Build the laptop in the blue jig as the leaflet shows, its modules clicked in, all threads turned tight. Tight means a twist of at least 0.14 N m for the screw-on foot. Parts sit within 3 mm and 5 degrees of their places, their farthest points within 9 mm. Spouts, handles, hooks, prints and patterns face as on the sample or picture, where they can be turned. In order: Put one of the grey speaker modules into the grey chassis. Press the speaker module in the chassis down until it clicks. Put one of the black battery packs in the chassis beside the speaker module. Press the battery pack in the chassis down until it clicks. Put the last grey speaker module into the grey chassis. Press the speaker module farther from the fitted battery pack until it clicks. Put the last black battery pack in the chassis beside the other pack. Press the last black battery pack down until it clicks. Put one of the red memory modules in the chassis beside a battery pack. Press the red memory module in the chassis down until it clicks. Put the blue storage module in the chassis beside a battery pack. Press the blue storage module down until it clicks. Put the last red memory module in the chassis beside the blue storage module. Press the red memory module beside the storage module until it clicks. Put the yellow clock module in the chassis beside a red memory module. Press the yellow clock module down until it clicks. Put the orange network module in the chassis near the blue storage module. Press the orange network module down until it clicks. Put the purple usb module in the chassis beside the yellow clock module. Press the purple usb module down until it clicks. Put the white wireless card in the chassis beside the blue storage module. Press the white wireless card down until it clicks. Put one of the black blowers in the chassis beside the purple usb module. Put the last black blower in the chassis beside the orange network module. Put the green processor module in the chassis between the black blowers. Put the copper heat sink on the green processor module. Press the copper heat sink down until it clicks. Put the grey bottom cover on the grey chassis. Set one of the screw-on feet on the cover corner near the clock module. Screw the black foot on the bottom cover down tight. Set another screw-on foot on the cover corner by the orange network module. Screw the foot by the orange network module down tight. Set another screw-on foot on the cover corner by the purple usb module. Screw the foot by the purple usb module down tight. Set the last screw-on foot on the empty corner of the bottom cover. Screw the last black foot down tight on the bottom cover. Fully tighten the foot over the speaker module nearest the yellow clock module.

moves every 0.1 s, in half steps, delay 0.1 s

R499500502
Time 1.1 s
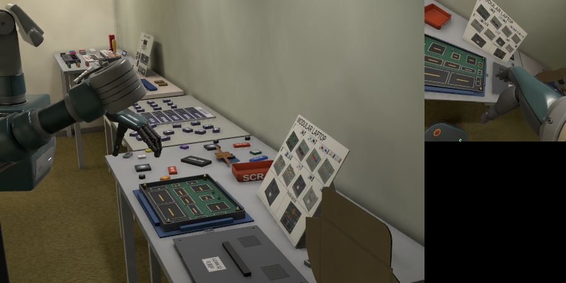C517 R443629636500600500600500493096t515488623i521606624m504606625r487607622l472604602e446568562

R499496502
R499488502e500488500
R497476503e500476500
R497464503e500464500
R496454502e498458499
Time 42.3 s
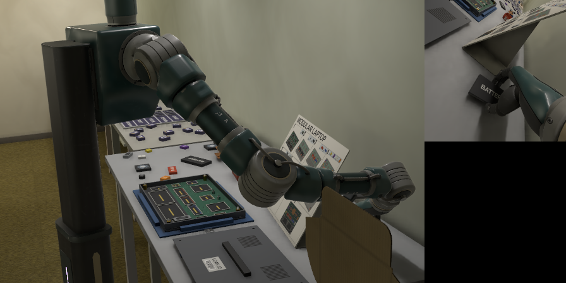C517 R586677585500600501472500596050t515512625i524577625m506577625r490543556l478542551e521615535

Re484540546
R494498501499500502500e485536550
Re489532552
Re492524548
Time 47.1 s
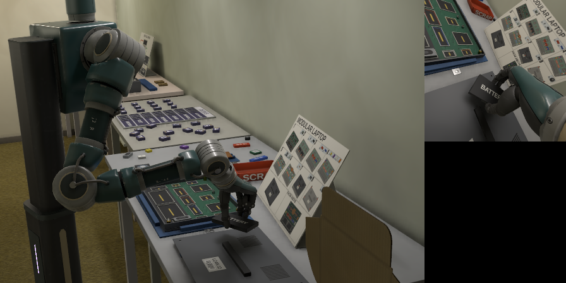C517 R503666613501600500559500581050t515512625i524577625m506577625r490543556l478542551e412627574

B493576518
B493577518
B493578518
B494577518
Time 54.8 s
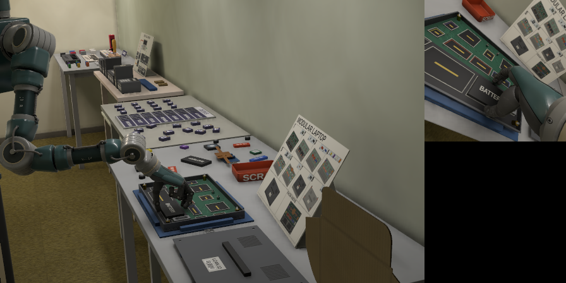C517 R463675658500600500594500534064t515505624i523583625m506585625r490543556l478542551e359630646

R515484507501500496500
R531488509503502490500t500499500
R541492513504502485500t500504500i500501500m500501500r500499502l500499501
R538496513504502485500t500506500r500498506l500498505
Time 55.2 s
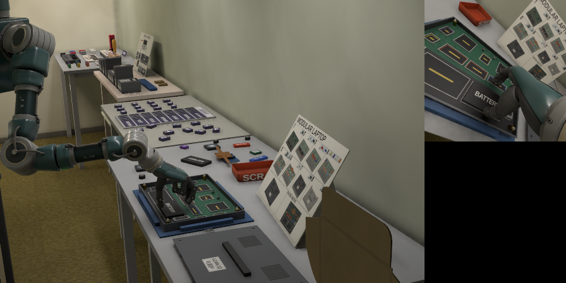C517 R469672660506600502594494533065t515503624i523583625m506583625r490542557l478541551e361631647

R525502510t500506500l500499504
R509510505501500496500i500501500r500499503l500499503
R500514503r500500502l500500502
R496518502r500500502
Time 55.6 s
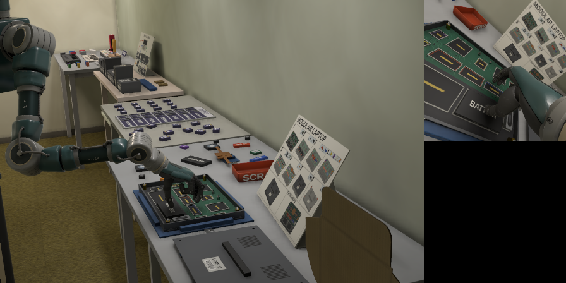C517 R472673661510599503594489533061t515508624i523584625m506584625r490540562l478540556e363632648

R497528500t500502500
R499534502t500502501r500500502l501500502
R497536503t499503501r500500502
R496538502
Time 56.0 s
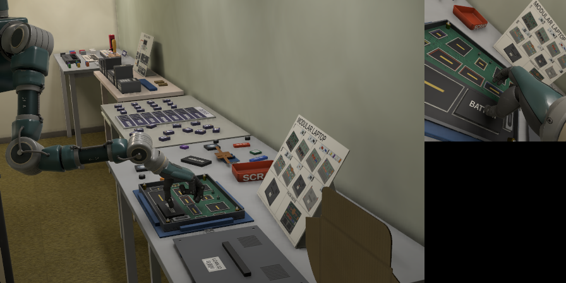C517 R473673661509600503594491533062t515507624i523584625m506584625r490540564l479540558e365632648

Rt499505501l500500501
Rl500499501
Rt499506501
Rt499507501
hold
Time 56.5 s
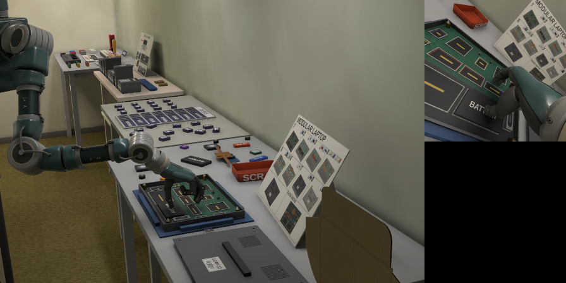C517 R473673661508600502594492533062t515507624i523584625m506584625r490540565l478539559e365632648

R494530501t499507501e483508515
R494522501t499508501
R496512502
R496500502
R497486507502498494500i500501500m500501500r500500501
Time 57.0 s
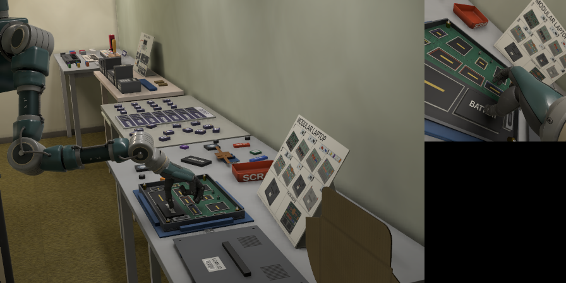C517 R472673661507600503594492533060t516508625i523584625m506584625r490540565l478539559e364632648

R498470519
R495460545500492497500t500498500
R494464577498482499500t500495499
R497476603499474502500
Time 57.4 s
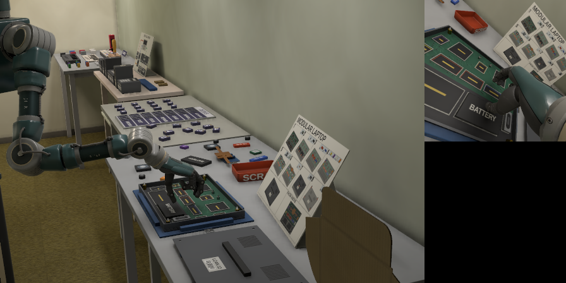C517 R472668666509600503593490536056t514513625i523585625m506585625r490540566l478539559e364632649

R499488612500470503500t501496499
R500496615500468503500
R497498616499468502500e541510523
R495498617499468502500e544510528
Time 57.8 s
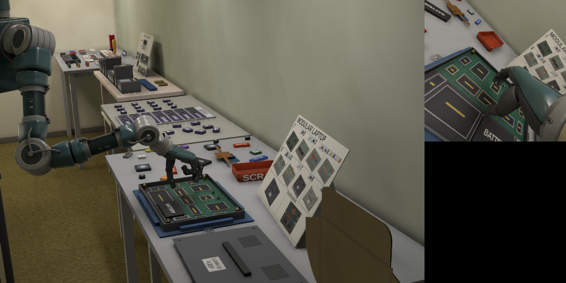C517 R471666688506600504583492555061t515509624i523585625m506585625r490540566l478539559e371633652

R494498619499468502500e549508529
R493498617499468502500e551506529
R490500615497468503500e550506533
R485500614497468503500e548504536
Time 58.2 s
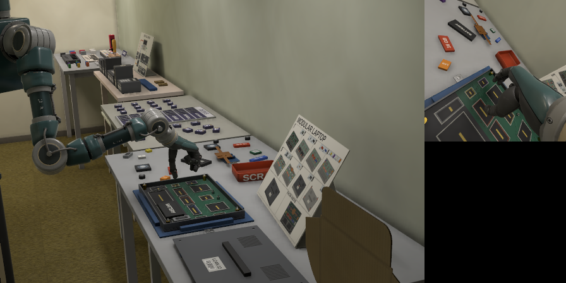C517 R470666712504600504569494572061t515508624i523585625m506585625r490540566l478539559e381635658

R478498613499468502500e544504541
R471498613500468503500
R466498612499468502500
R461498609499468502500
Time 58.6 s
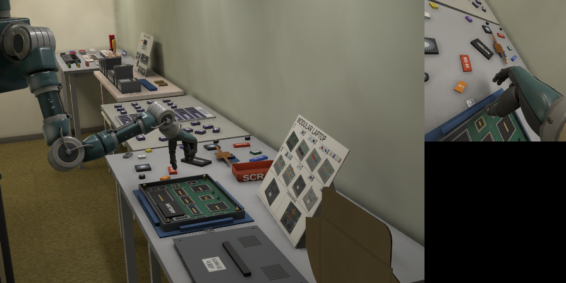C517 R465666734501600502551497586061t515508624i523585625m506585625r490540566l478539559e389636667

R453496606499468502500
R446498603499470502500
R441498602499470502500e513506557
R435498599499476502500
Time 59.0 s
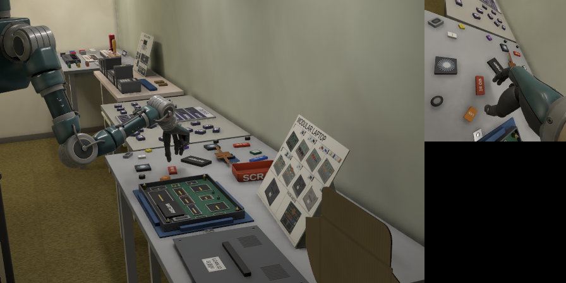C517 R456666755500600500532499595061t515508624i523585625m506585625r490540566l478539559e394637677

R431496596500484500500
R426498589
R421498585
R418496583500500500500e486506540
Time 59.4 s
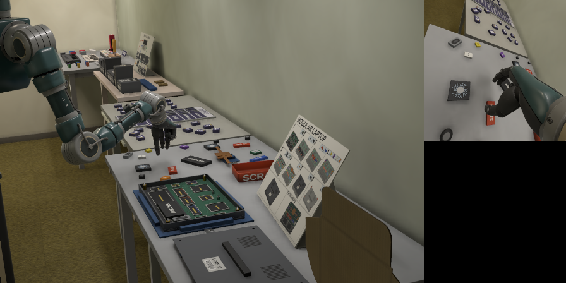C517 R442666774500600500523500597061t515508624i523585625m506585625r490540566l478539559e391639688

R416496581e503500528
R418498580e511496527
R418498580e516494531
R416500579e521490535
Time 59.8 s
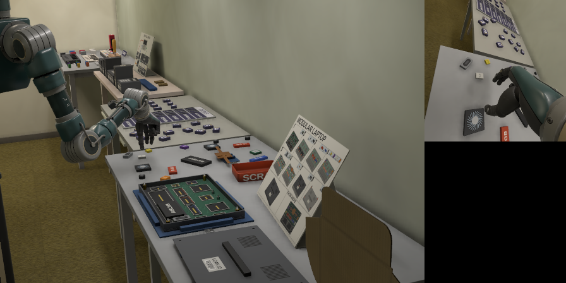C517 R425666790500600500523500597061t515508624i523585625m506585625r490540566l478539559e392638695

R416504579e521490540
R424512572e521488540
R435518561e525486536
R455524540e525486523
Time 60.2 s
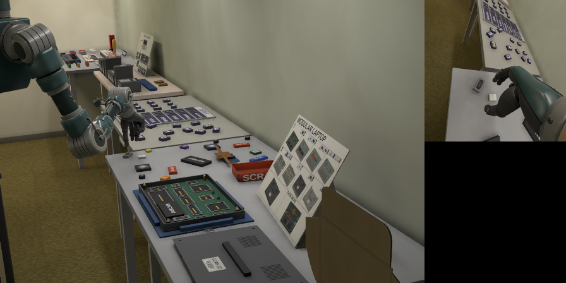C517 R410668805500600500523500597062t515508624i523585625m506585625r490540566l478539559e396636703

R475524521e518490509
R489518507e510494503
hold
hold
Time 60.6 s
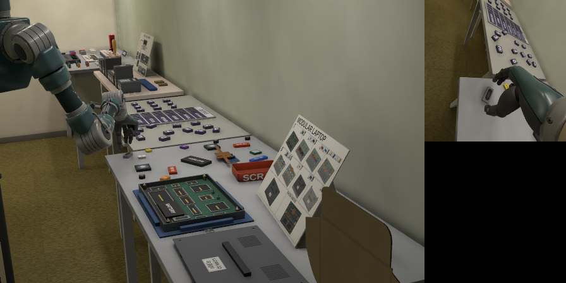C517 R405672809500600500523500597062t515508624i523585625m506585625r490540566l478539559e399635704

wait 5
R497500500
hold
R496500499
hold
hold
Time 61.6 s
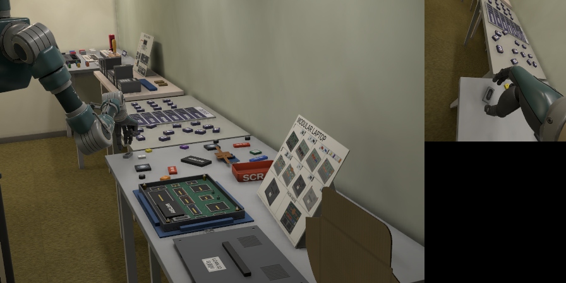C517 R405672809499600500523500597062t515508624i523585625m506585625r490540566l478539559e398635704

R498500499
hold
R502506501
R505514504
R509526508501502498500
R511538506
